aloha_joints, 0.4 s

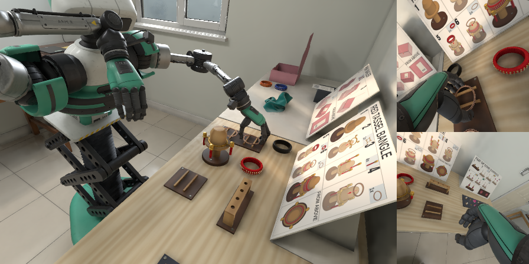R joints 151 45 -98 137 97 -99 111, 373 -109 224, 0 0 -100, 91 -42 0, 23, tips 15 28 125, 21 66 125, 4 66 125, -13 67 122, -28 68 109. L joints 87 60 -78 104 50 -70 60, 610 261 22, 0 0 -100, -98 -20 0, 63, tips 15 -9 124, 21 -87 125, 4 -88 125, -13 -84 122, -27 -85 109. Torso joints 158. Base. Camera 765 -470 503, -40 73 -55, 86 51 6
[1.525, 1.039, -1.358, 1.809, 0.872, -1.218, 1.056, 0.66, 0.015, -0.009, 0.124, 0.021, -0.087, 0.125, 0.004, -0.088, 0.125, -0.013, -0.084, 0.122, -0.027, -0.085, 0.109, 2.636, 0.779, -1.710, 2.388, 1.698, -1.724, 1.942, 0.24, 0.015, 0.028, 0.125, 0.021, 0.066, 0.125, 0.004, 0.066, 0.125, -0.013, 0.067, 0.122, -0.028, 0.068, 0.109, 0.158, 0.000, 0.000, 0.000]

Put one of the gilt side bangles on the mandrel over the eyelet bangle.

[1.553, 1.034, -1.336, 1.820, 0.897, -1.267, 1.051, 0.50, 0.016, -0.019, 0.124, 0.021, -0.080, 0.125, 0.004, -0.084, 0.125, -0.013, -0.081, 0.122, -0.028, -0.083, 0.109, 2.636, 0.780, -1.710, 2.388, 1.698, -1.724, 1.942, 0.24, 0.015, 0.028, 0.125, 0.021, 0.067, 0.125, 0.004, 0.066, 0.125, -0.012, 0.067, 0.122, -0.028, 0.069, 0.109, 0.158, 0.000, 0.000, 0.000]
